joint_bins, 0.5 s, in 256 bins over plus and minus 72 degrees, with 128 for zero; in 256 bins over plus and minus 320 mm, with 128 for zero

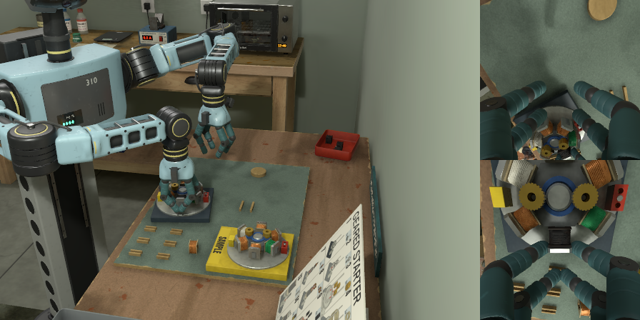R joints 89 7 -92 86 -91 87 -143, 434 51 67, 0 0 -100, 75 66 0, 21, tips 19 -19 131, 19 19 131, -19 7 131, -19 -6 131. L joints 120 69 -114 129 -79 87 67, 373 244 129, 0 0 -100, 99 17 0, 30, tips 18 23 131, 19 -23 131, -19 -23 131, -19 23 131. Torso joints 669. Base. Camera 1252 -618 733, -60 66 -46, 74 67 -1

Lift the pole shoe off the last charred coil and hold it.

128 128 128 128 128 128 128 8 128 136 122 128 117 118 128 118 118 128 138 117 128 128 128 128 128 128 128 67 128 128 128 128 128 128 128 128 128 128 128 128 128 128 128 128
